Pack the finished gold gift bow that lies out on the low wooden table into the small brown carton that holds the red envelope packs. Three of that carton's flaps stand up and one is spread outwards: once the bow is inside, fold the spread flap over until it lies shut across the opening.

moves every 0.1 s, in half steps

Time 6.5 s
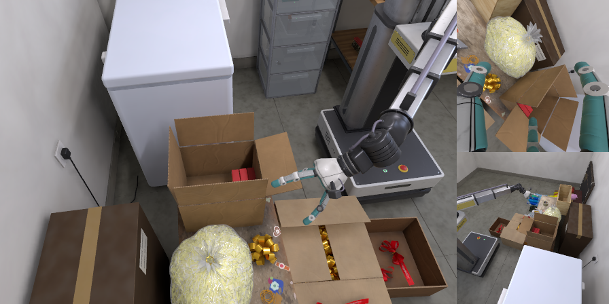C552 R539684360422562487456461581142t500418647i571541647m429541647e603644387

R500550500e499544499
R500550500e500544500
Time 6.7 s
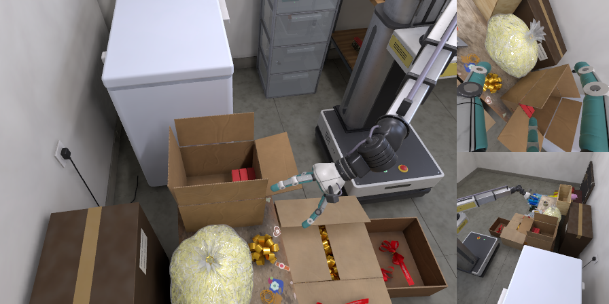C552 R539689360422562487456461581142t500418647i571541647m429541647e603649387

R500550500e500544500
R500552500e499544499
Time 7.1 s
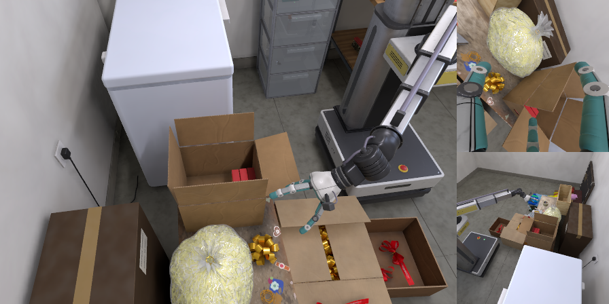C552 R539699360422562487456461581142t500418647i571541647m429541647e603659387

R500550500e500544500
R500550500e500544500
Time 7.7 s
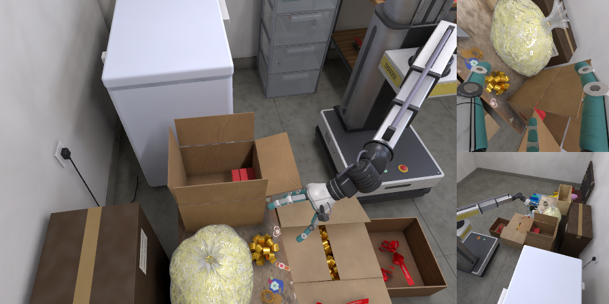C552 R539714360422562487456461581142t500418647i571541647m429541647e603674387

R500544500e503544500
R500538500e504544501
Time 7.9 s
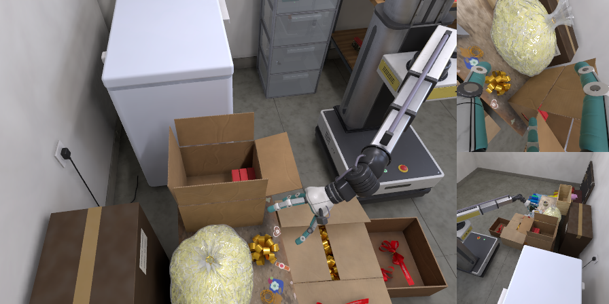C552 R539718360422561487456460581142t500418647i571541647m429541647e603679387

R500530500e504534501
R500520500e501522501
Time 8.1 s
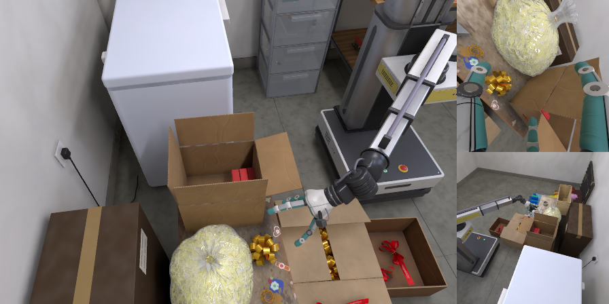C552 R539721360421560487456460581142t500418647i571541647m429541647e603683387

R499510501e500512500
hold
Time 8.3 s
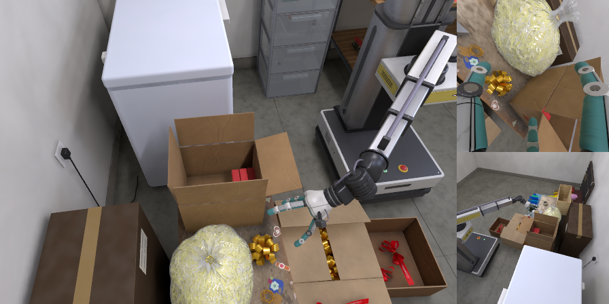C552 R539722360421560487457460581142t500418647i571541647m429541647e603685387

R500500500
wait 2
R500502500
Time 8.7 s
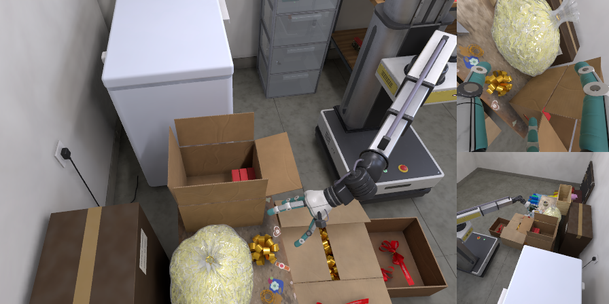C552 R539722360421560487456460581142t500418647i571541647m429541647e603685387

R500510500e500510500
R500520500e501522501
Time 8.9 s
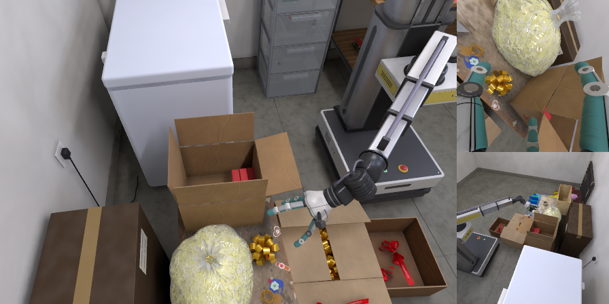C552 R539723360421560487456460581142t500418647i571541647m429541647e603685387

R500532500e501534501
R500542500e500540500
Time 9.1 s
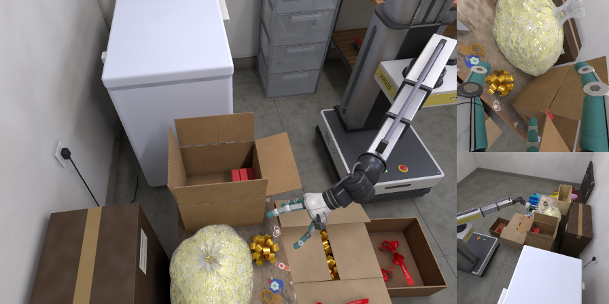C552 R539727360421560487456460581142t500418647i571541647m429541647e603689387

R500550500e499544499
R500558500e496546499
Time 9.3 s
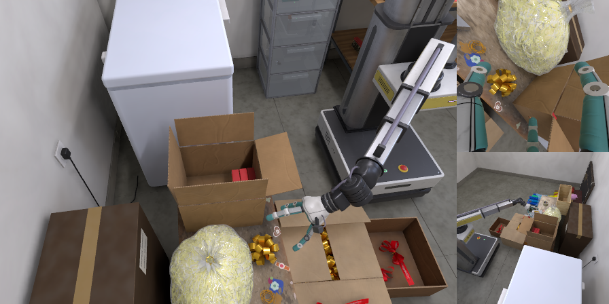C552 R539731360422561487456460581142t500418647i571541647m429541647e603694387

R500556500e496544499
R500552500e499544499
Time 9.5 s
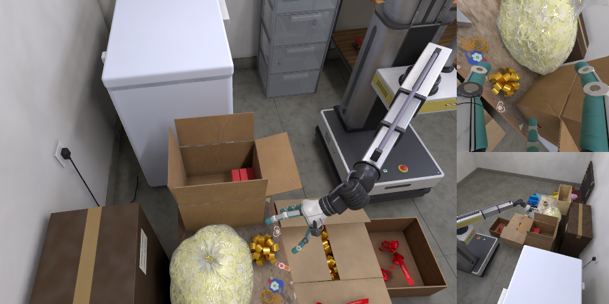C552 R539738360422562487456461581142t500418647i571541647m429541647e603699387

R501550501e500544500
R500550500e500544500
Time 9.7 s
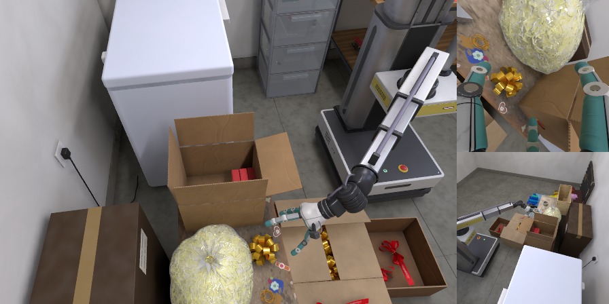C552 R539743360422562487456461581142t500418647i571541647m429541647e603704387

R500550500e500544500
R500552500e499544499
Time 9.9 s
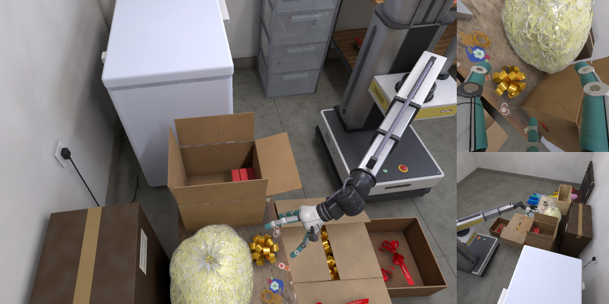C552 R539748360422562487456461581142t500418647i571541647m429541647e603709387

R500552500e499544499
R500550500e500544500
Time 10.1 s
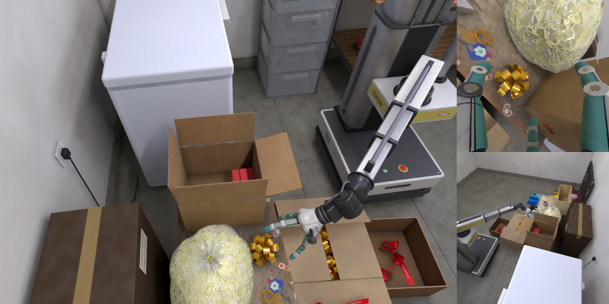C552 R539753360422562487456461581142t500418647i571541647m429541647e603714387

R500550500e500544500
R500548500e500544500
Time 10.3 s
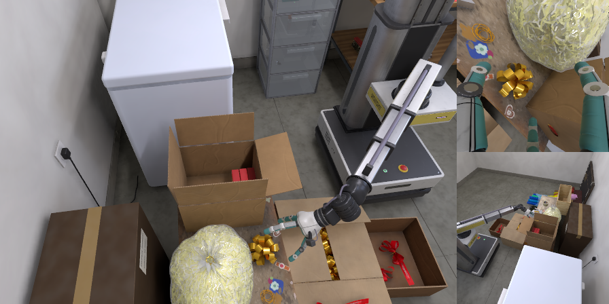C552 R539758360422562487456461581142t500418647i571541647m429541647e603719387

R500552500e499544499
R500550500e500544500
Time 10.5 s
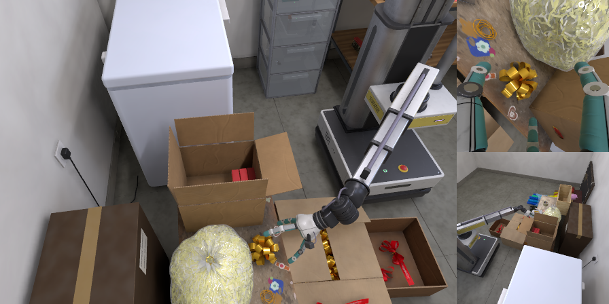C552 R539763360422562487456461581142t500418647i571541647m429541647e603724387

R500550500e500544500
R500550500e500544500
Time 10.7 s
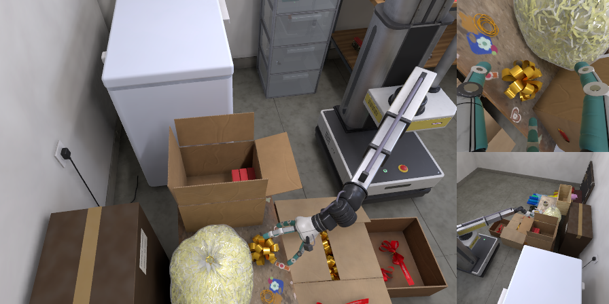C552 R539768360422562487456461581142t500418647i571541647m429541647e603729387

R501548499e501544499
R500538500e506544500
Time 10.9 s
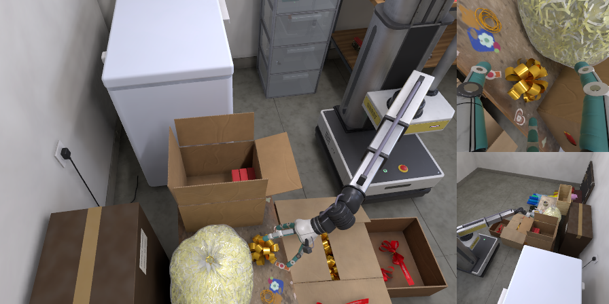C552 R539773360422561487456461581142t500418647i571541647m429541647e603734387

R500526500e504532501
R500512500e501516501
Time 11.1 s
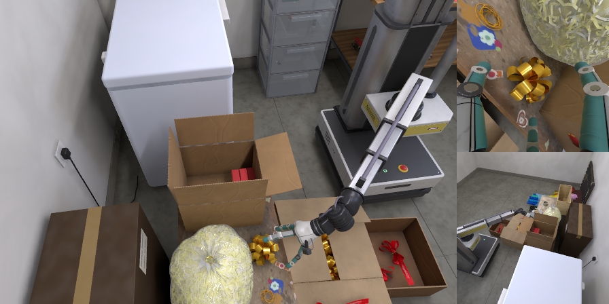C552 R539775360421560487457460581142t500418647i571541647m429541647e603738387

hold
hold
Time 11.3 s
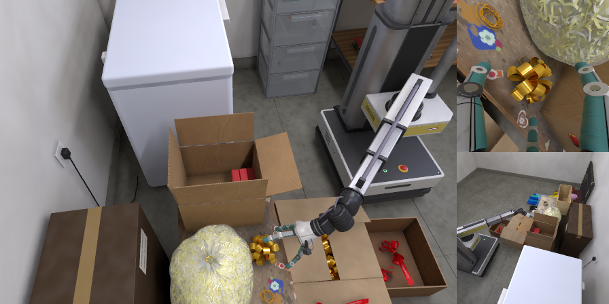C552 R539775360421560487456460581142t500418647i571541647m429541647e603738387

R482514502502500491500t500502500i498499500m502499500
R463530505503500481500t500505500i496498500m504498500
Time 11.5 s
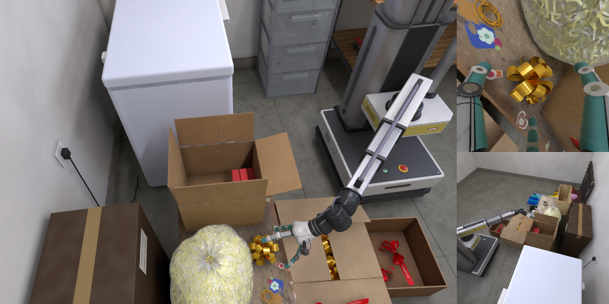C552 R537777360424564488455461580142t500420647i569540647m431540647e602738387

R452536505503500476500i496498500m504498500
R452536505503500476500t500504500i496498500m504498500
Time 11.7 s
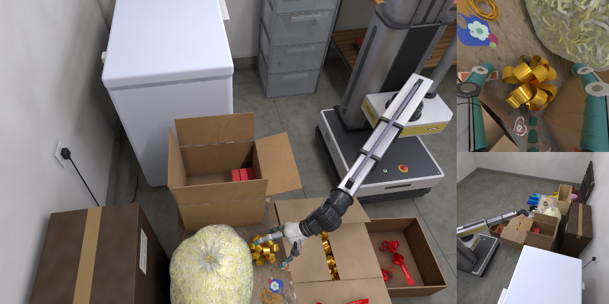C552 R532781361430570489452464580138t500423647i566538647m434539647e594738386

R459530503503500481500t500503500i497498500m503498500
R470520503502500486500t500503500i497498500m503498500
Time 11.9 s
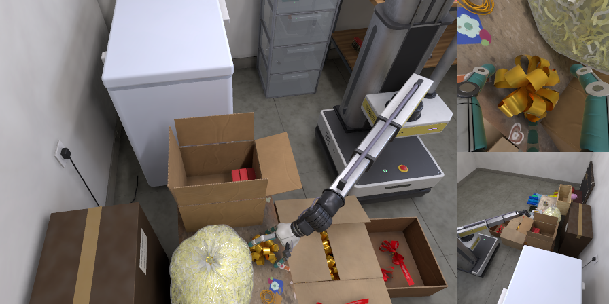C552 R528784361434575489449467580133t500425647i564537647m436537647e587738386

R485510502t500503500i497498500m503498500
Rt500503500i497498500m503498500
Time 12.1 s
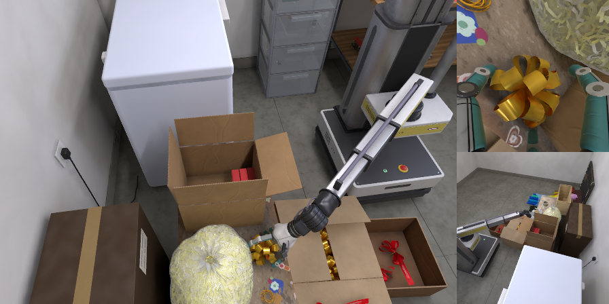C552 R527785361436576490449468580128t500427647i562536647m438536647e583738385

Rt500503500i497498500m503498500
R500500500500500500500t500503500i497498500m503498500
Rt500503500i497498500m503498500
